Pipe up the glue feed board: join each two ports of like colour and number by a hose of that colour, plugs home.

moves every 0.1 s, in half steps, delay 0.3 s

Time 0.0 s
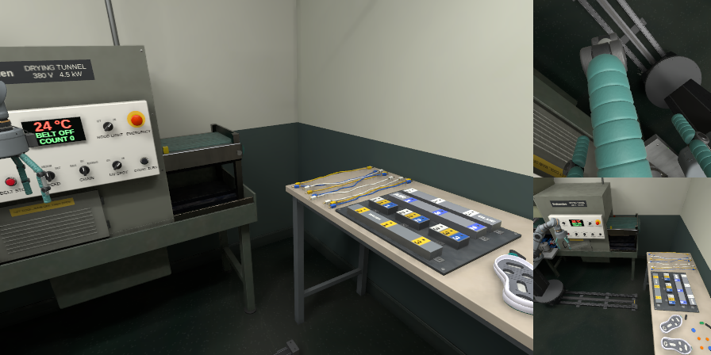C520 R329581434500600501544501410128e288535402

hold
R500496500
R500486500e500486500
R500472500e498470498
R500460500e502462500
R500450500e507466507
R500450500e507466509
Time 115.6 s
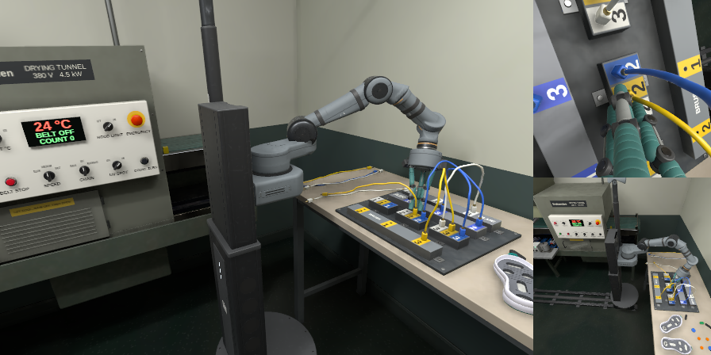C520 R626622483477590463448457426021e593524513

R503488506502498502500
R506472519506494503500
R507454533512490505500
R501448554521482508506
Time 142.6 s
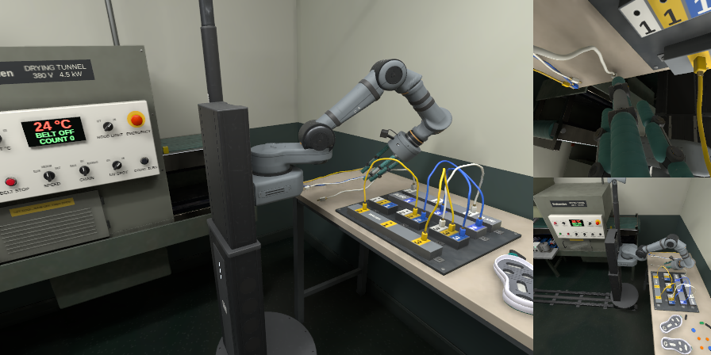C520 R592604520439572531538562431041e594511492

R472526522529464494500
R485520511520476496500
R494514503512486497500
R498508500506494499500
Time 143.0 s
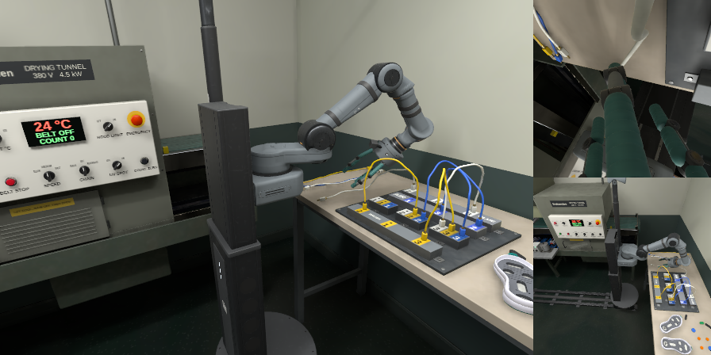C520 R581610528431568526559573466076e595514501

hold
R502500500500500500500
hold
R500500500
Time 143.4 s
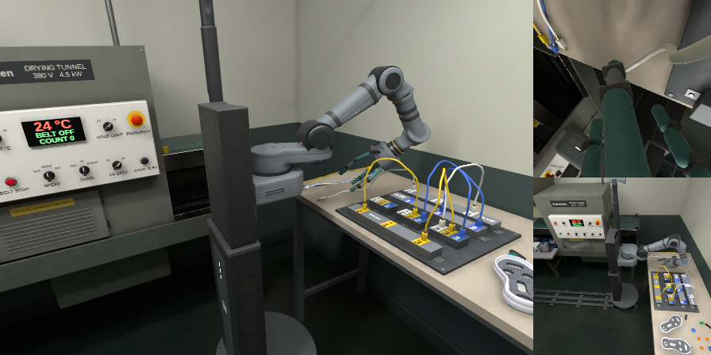C520 R579613529430567525563574478078e596516503

R498500500500500500460
R486506505500498500460
R467516511498496498460
R456522516498494498460
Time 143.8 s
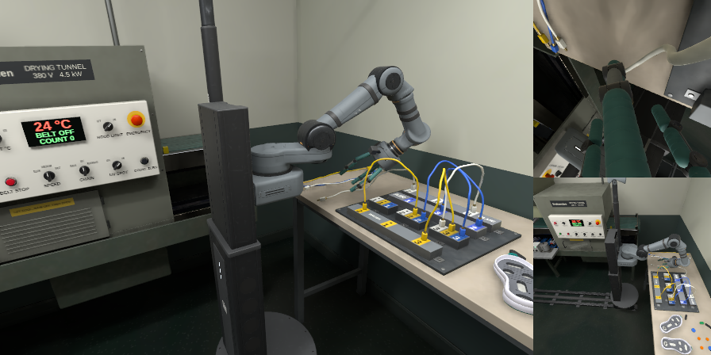C520 R580613529430567525563574478078e596516503

R456524518498494498462
R458526516500494500500
R459526512500494500500
R459528512500496498500
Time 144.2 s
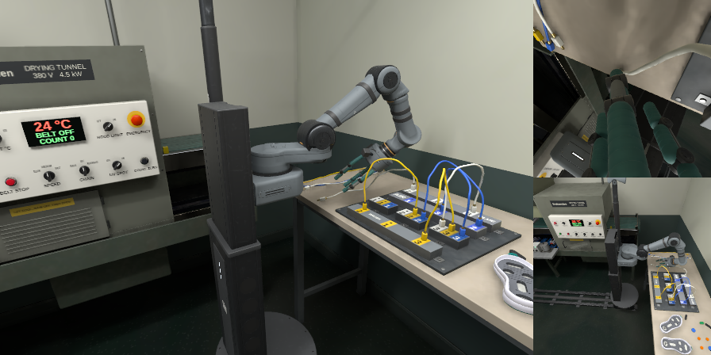C520 R573616532430568522565573480051e595516506

R459530512498496498500
R461532513
R463534513500498500500
R471534510
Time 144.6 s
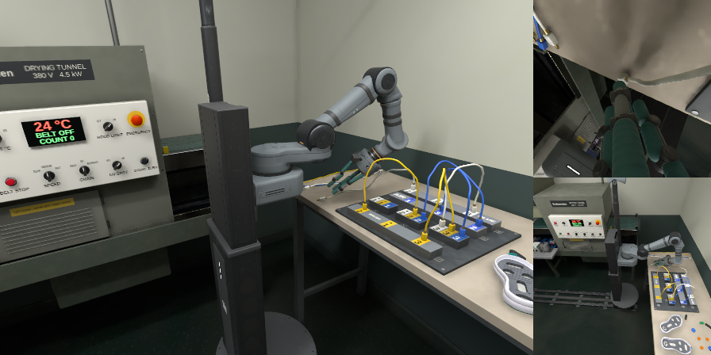C520 R563623534430568519566573482026e595517512

R484530505
R494520501500500498500
hold
hold
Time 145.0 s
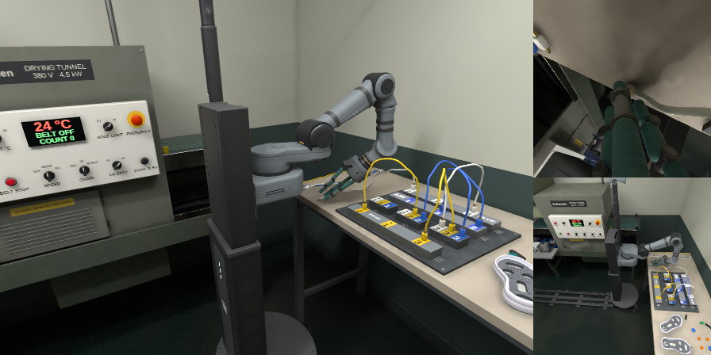C520 R556630537429568518566573483026e596521518

R500498500500500500494
R500498500500500500490
hold
hold
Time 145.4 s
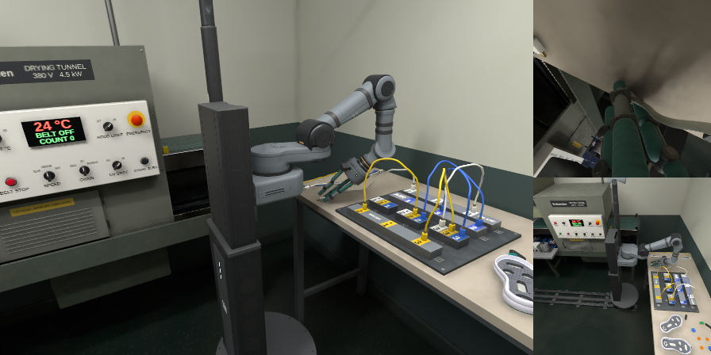C520 R556632537430569518567573483026e597523519

hold
R502498498500500500482
R504490498498500500500
R508474497496502498500
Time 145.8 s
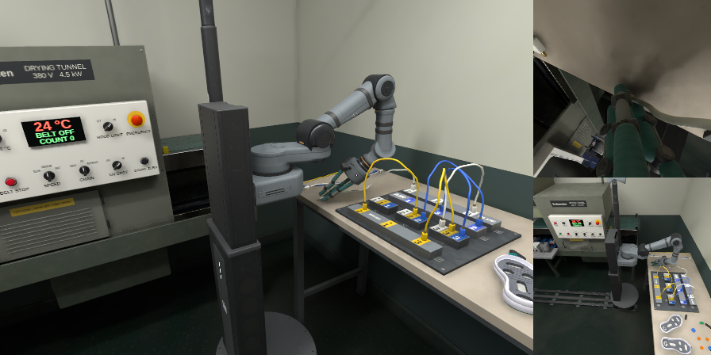C520 R556631537430569518567573483017e597523519

R519452494492504495500
R533432485485508491500
R557428469472514481500
R578438453462520475500
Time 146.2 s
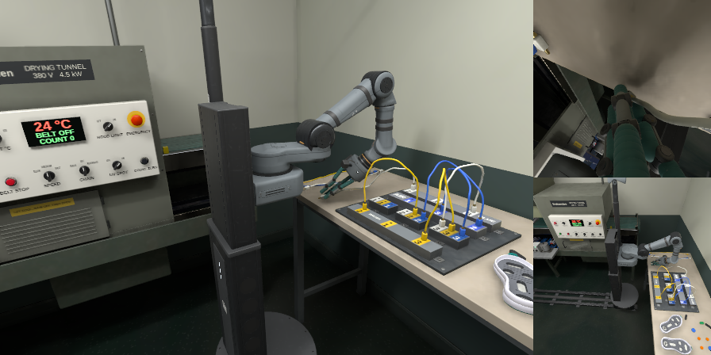C520 R557627536431570517567571480017e596520518

R593462442457524468500
R604484435453528462500
R609496429454528456500
R611496425456524450500
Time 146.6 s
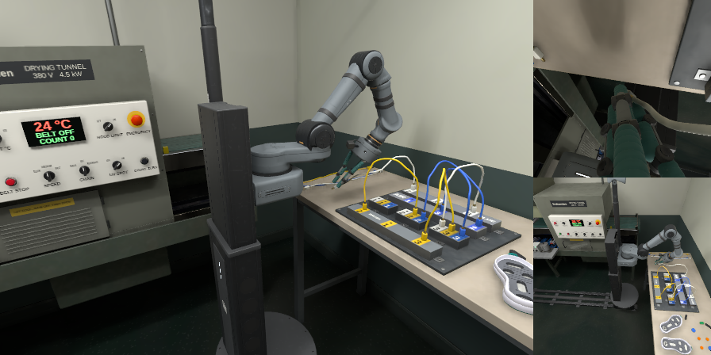C520 R571613529445583508574553458016e583504512

R609490423459522446500e465478507
R605482421463524445500e465478507
R596468418468528447500
R586462415472532449500
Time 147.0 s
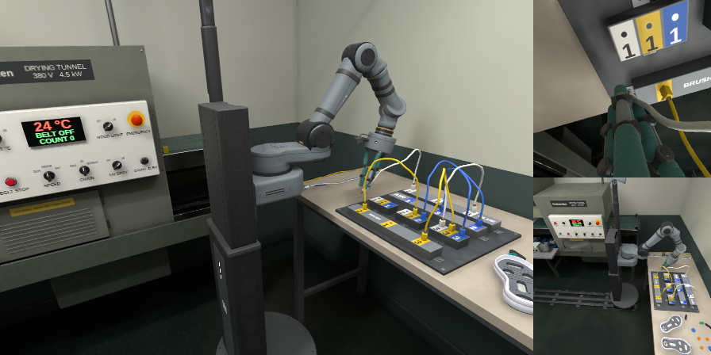C520 R594612514475596488574511433016e576498509

R567484426480530456500
R547512446485524465500
R527528468490514475500
R514534483493508485500
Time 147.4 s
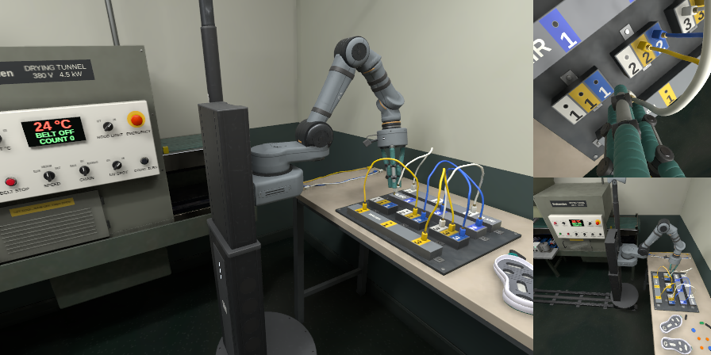C520 R613605496507595470553471421016e569493508

R507528493497504492500
R502520496
hold
hold
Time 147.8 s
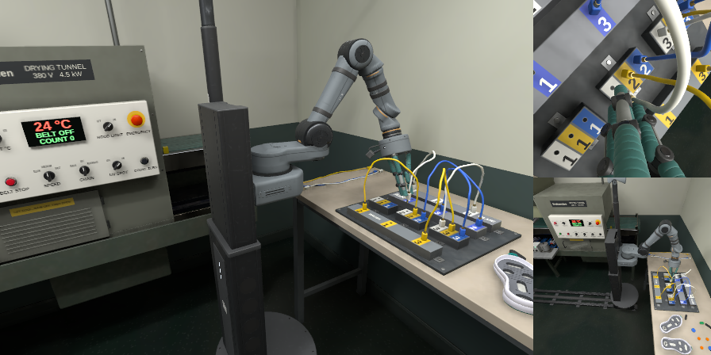C520 R619611490518591462540459418016e572495508

hold
R500514500502500498500
R500526500504500496500
R500526500
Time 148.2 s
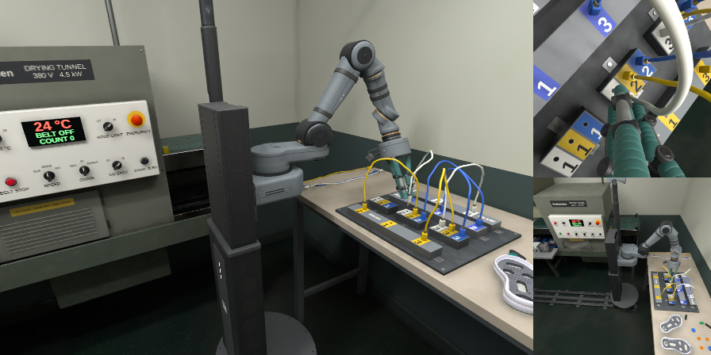C520 R619613490519591462539458418016e574496509

R500520500502500498500
R500518502
R500520502
R500514500
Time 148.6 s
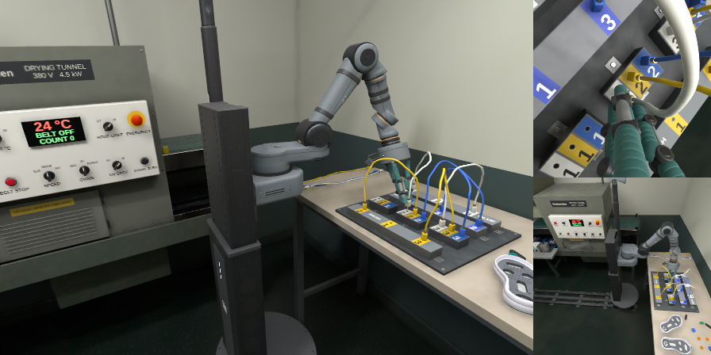C520 R619617490520591464538459417016e577498509

hold
hold
hold
R500520500
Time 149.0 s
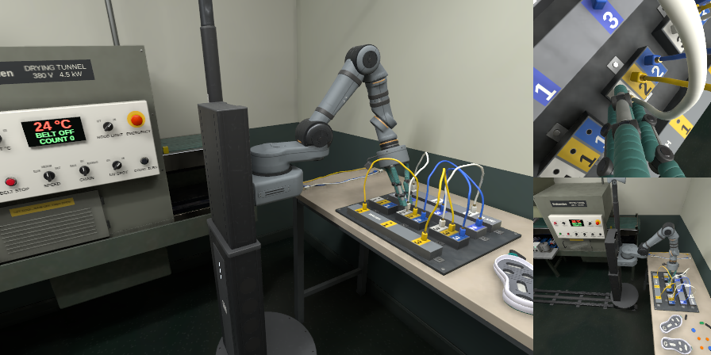C520 R619620490521591464538458417016e579500510

R500532500504500502500
R500534500
R502540500
R502540500
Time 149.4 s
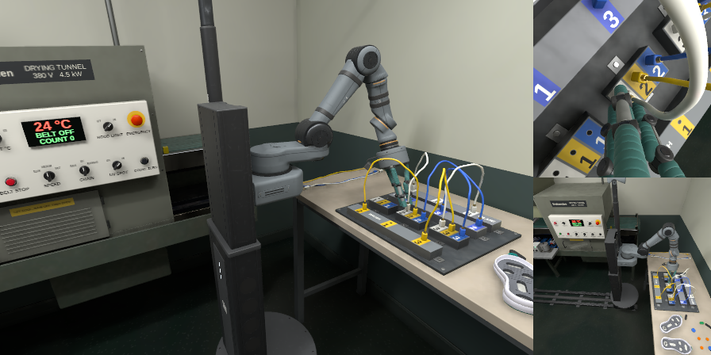C520 R619621490521591463537458417016e580500510

hold
hold
hold
R500516500504500502500
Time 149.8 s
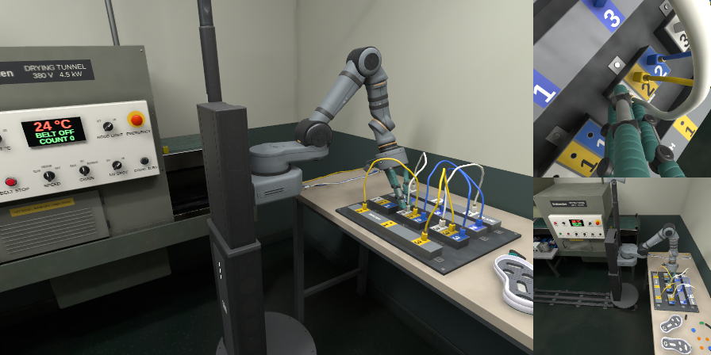C520 R619622490522590463537457418016e581501511

R500502500502500500500
R500498500500500500500
hold
hold
hold
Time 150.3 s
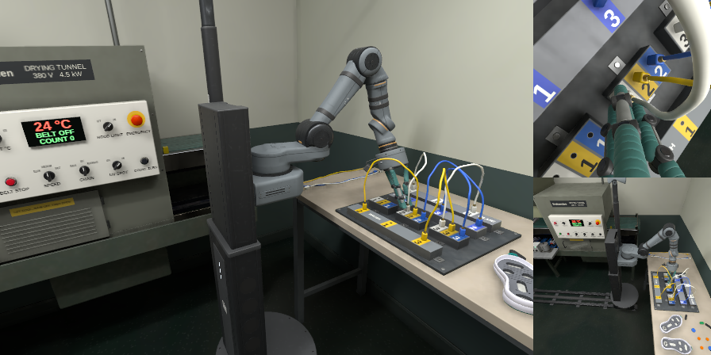C520 R619622490522590463537457418016e580501510

R500498500500500500510
R500498500500500500508
hold
hold
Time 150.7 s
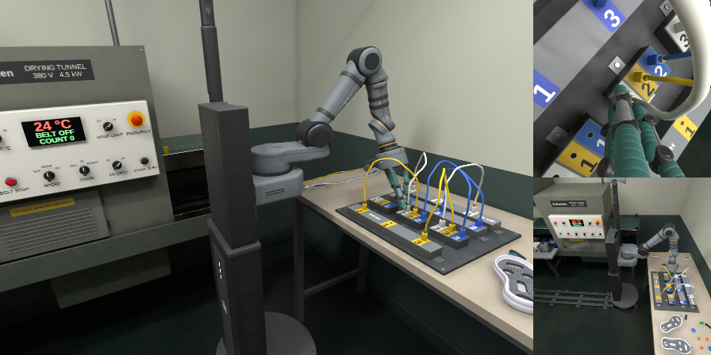C520 R619622490522590463537457418016e580501510

R500500500
R498492504500502498500
R495482508502502498500
R491464515504504496500
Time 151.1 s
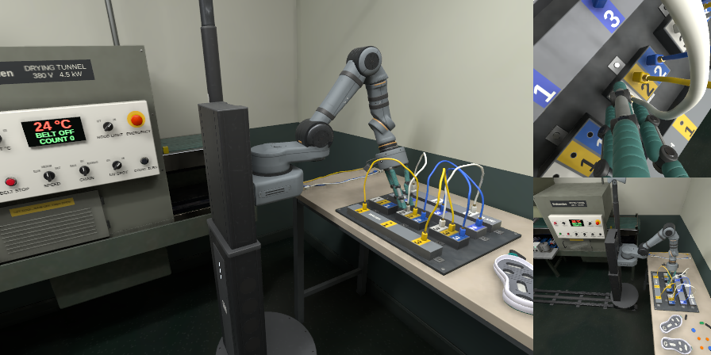C520 R619622490522590463537457418024e580501510

R486446523507506495506
R481422532507510493500
R476402540507516491500
R476392550507522491500
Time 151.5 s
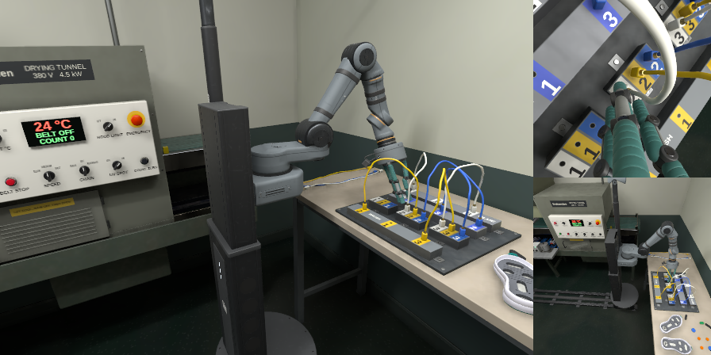C520 R618616492524590464534458416024e576498510

R475390558509528491500
R481420583521528492500
R492462610537528491500
R505508623547522492500
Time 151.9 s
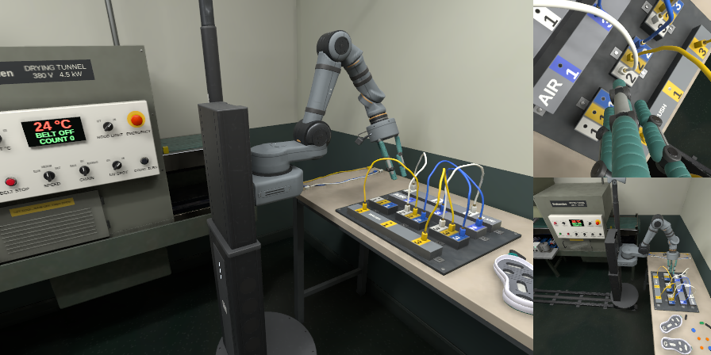C520 R612594501526591467520461410030e555488510

R517538626553516493500
R521552626555516491500
R525552625555520489500
R525546625553524487500
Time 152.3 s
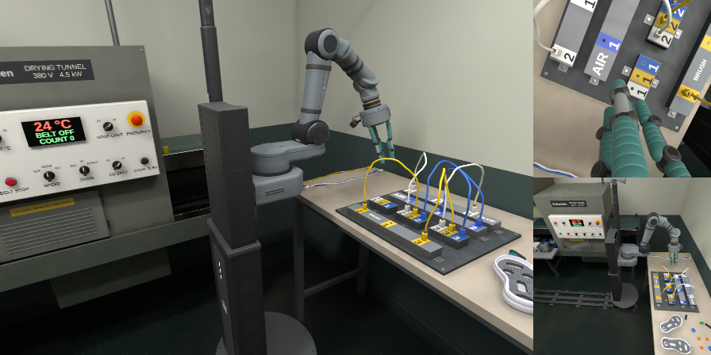C520 R611589525527595488501487401030e546486510

R525538623551528486500
R527530623549534488500
R528524619549538488500
R524522619547536488500
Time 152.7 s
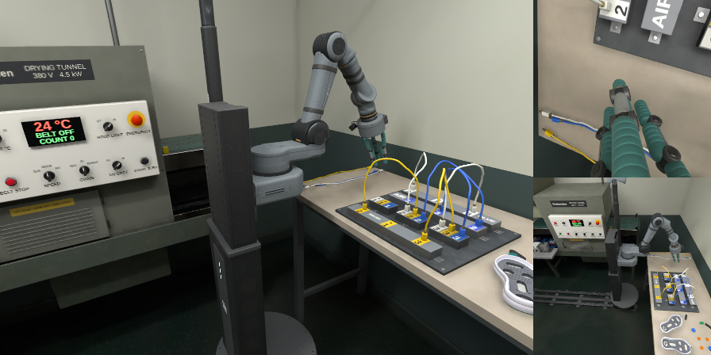C520 R616599551535591520486526404030e553488515

R516522612545534488500
R511524603541530486500
R506528597539526485500
R500532588538524483500
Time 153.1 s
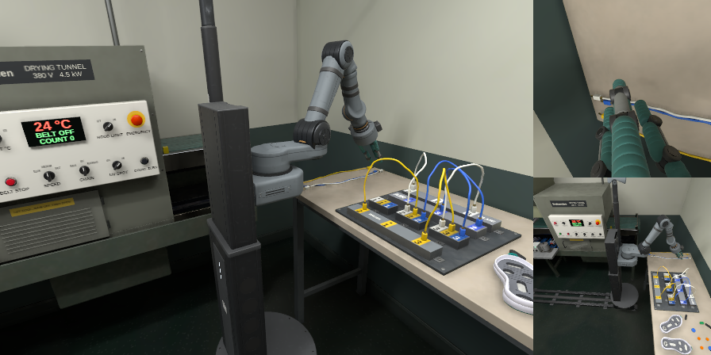C520 R621604576550578537466557425030e562494526

R497536582536522483500
R500546574534520483500
R507554563531516487500
R512558547525510490500
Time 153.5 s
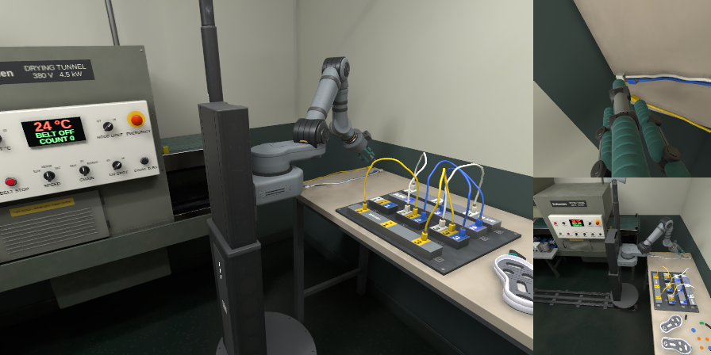C520 R622611596566561545461578451030e565506547

R515554533521506494500
R514542519514504497500
R509530511508502499500
R504516504504500500500
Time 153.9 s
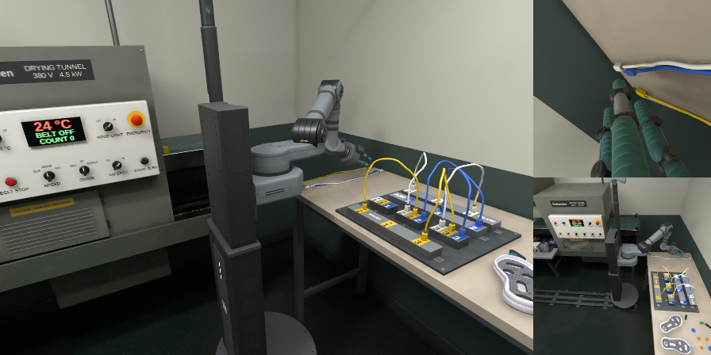C520 R624621608575545548464589472030e565527565

hold
hold
hold
R509506511496498498497
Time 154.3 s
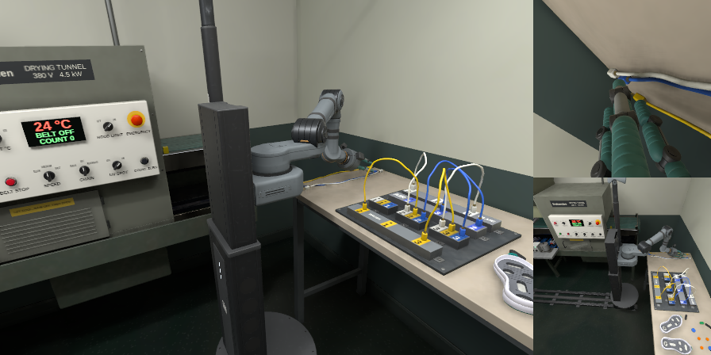C520 R625626610576542550464591478030e567537568

R516512521492498495500
R520514526492498495500
R518516522492498497500
R513518513
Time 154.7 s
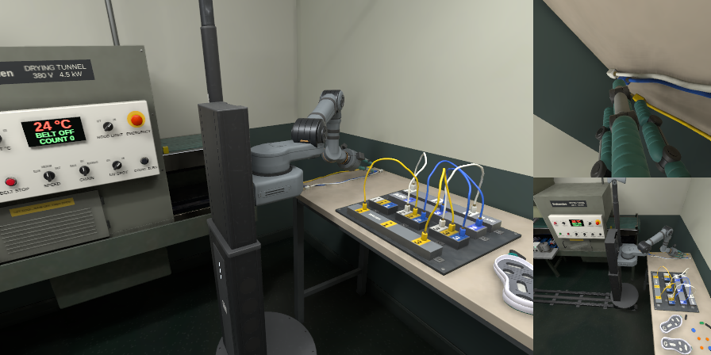C520 R627627611576542549466591476029e568537568

R509520507
R514512501
R520502500500500498497
R522502504
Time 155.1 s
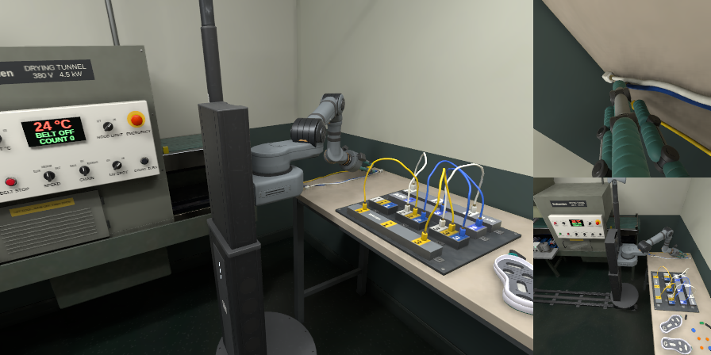C520 R630631615576543548468590472027e569541570

R521502508
R511502507
hold
hold
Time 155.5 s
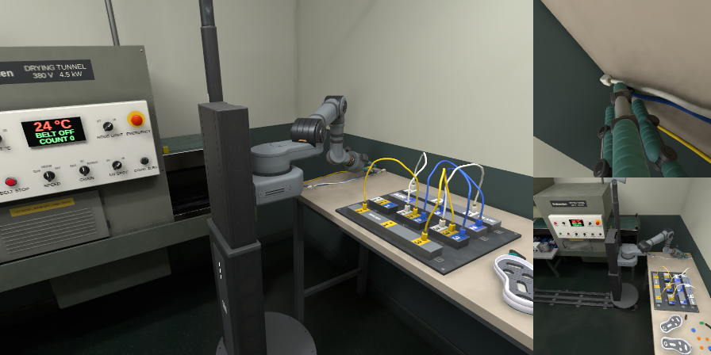C520 R634632616577542548469591472024e571543570

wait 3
R502504500500500500497
R502506500500500500493
R502506500
R500504502500498500482
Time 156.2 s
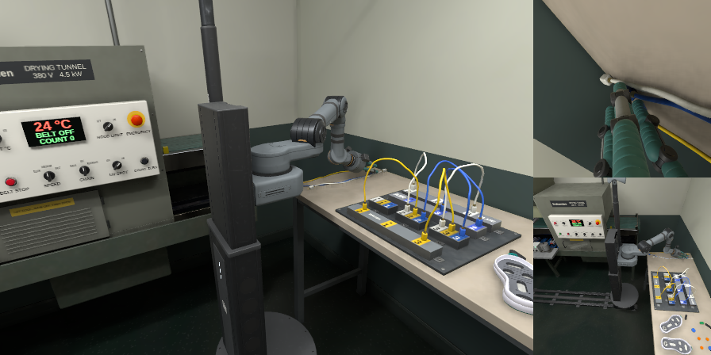C520 R635632617577542548469591472024e571543569

R500494502498498502500
R500478500494498501500
R501452494488496499500
R501428486482492498500
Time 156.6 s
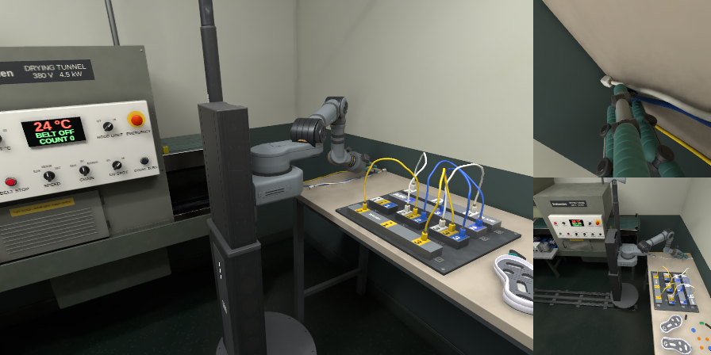C520 R635632616577541549469591472017e572544569

R506412476474484498500
R513406465468478497500
R518404449464470497500
R519408439462464497500
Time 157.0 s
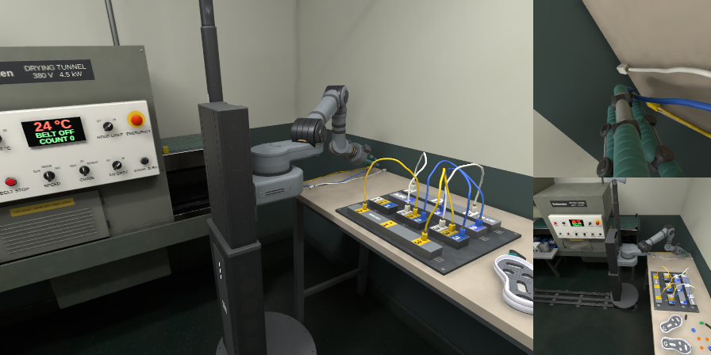C520 R635620615575546548471587461016e571533566

R517420425456460496500
R509436416454460498500
R502456408450460498500
R495476397446460499500
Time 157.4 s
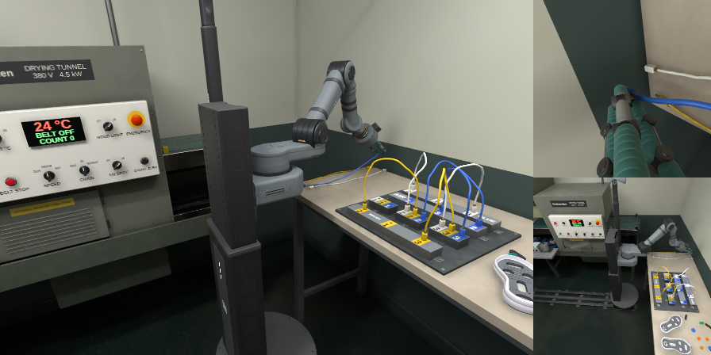C520 R639600604565557550486573433016e571510547

R488498389444462503500
R482512382441464507500
R474530381441466511500
R468542379440470515500
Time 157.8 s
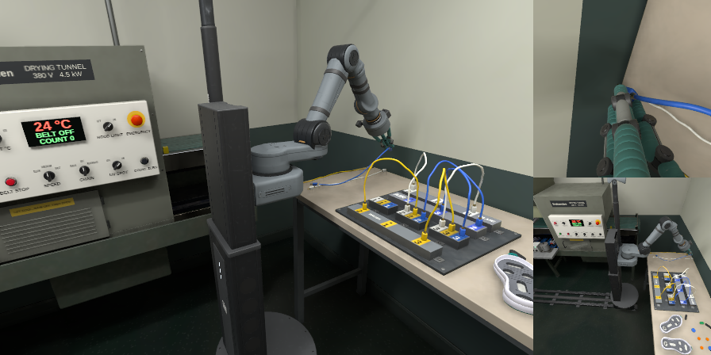C520 R638592583553574542511543411016e567497527

R466552381440476517500
R466554381442480517500
R473548377442480517500e522514506
R483532374446480515500
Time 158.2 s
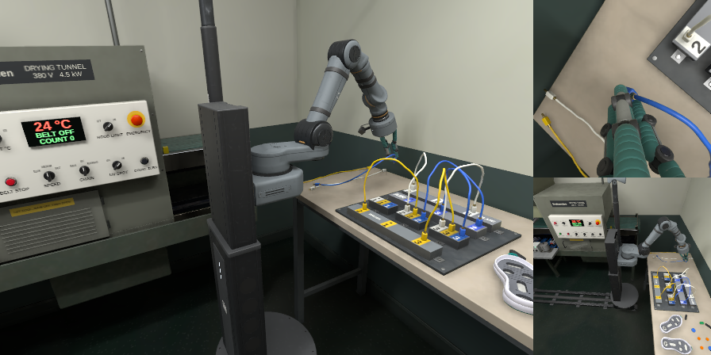C520 R633599558539590518532506405016e566494519

R505504374453482508500
R522486383460482502500
R526504412468482503500
R523534442473484506500
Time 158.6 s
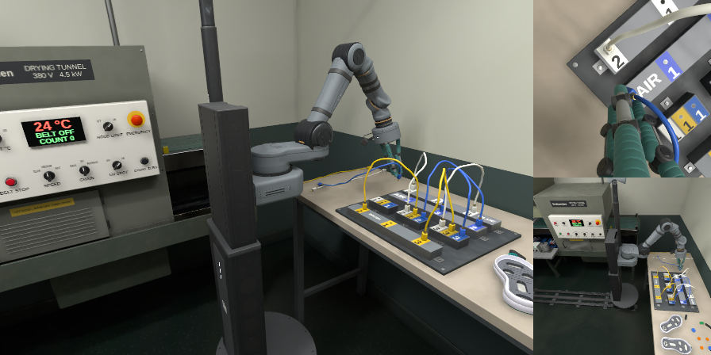C520 R628607532528595486547474415016e570497520

R517542471484490505500
R509532489492494503500
R502514496
hold
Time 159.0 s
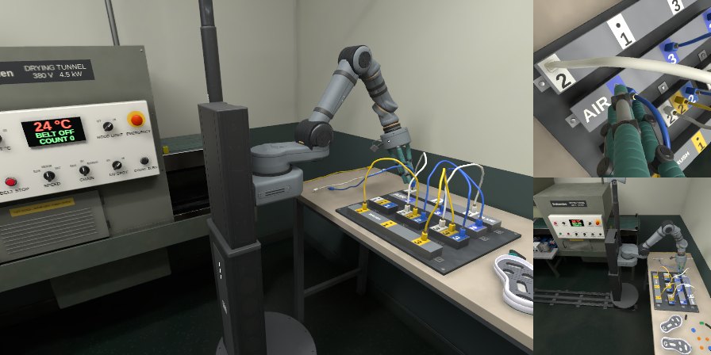C520 R633610515528591470557459429016e575499518

hold
hold
hold
R498514502
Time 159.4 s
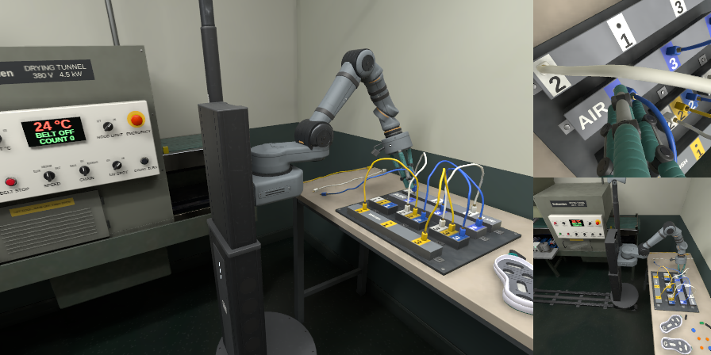C520 R634613514528591468559458431016e578502519

R498526502
R500526502
R500520500
R498518500
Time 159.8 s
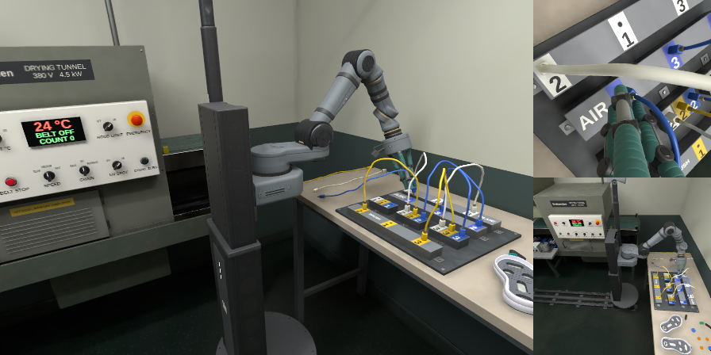C520 R634615514528591468559458431016e579502520

R498520500
hold
hold
R502508500
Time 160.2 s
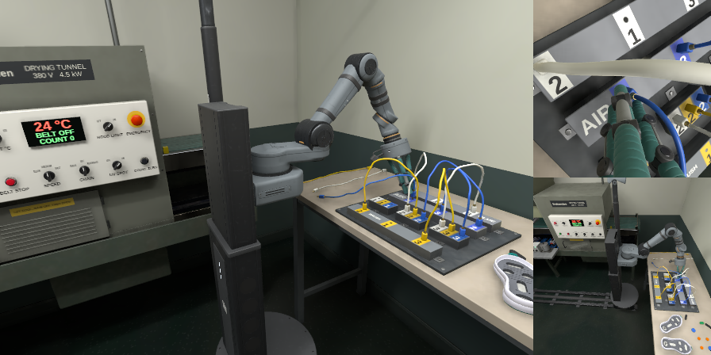C520 R634619514528590468559457431016e582505521

hold
hold
R502520500502500502500
R502532500504500504500
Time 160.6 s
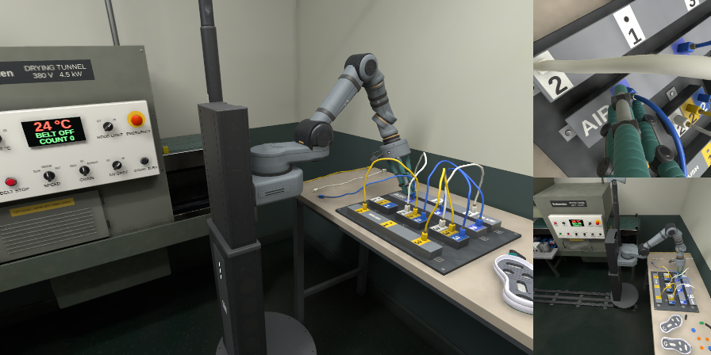C520 R634620514529590468558457431016e582506521

R502536500
R502542500
R502540500
hold
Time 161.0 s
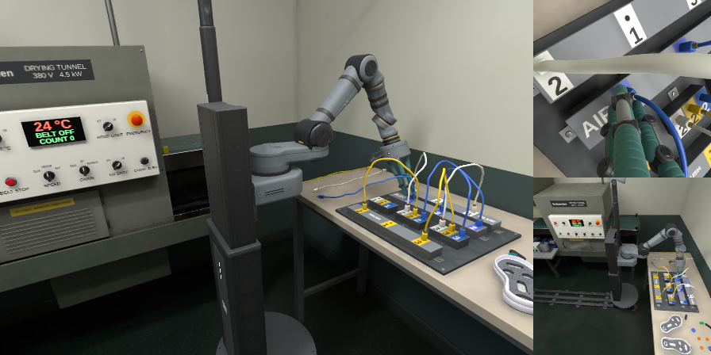C520 R634621514529590468558457431016e583506522

hold
R502518500502500502500
R500502500500500500500
R500498500500500500500
hold
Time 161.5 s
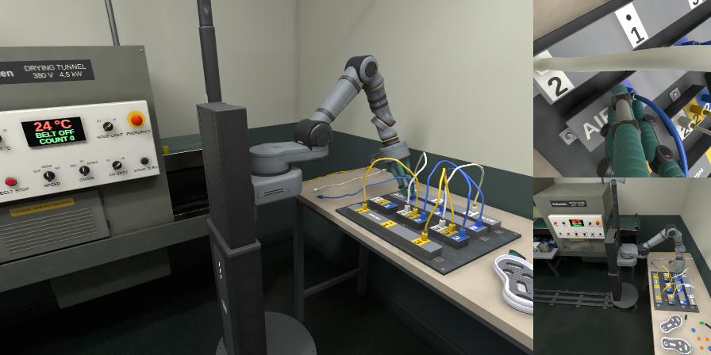C520 R634622514529590467558456431016e584508523

hold
R500498500500500500510
R500498500500500500507
hold
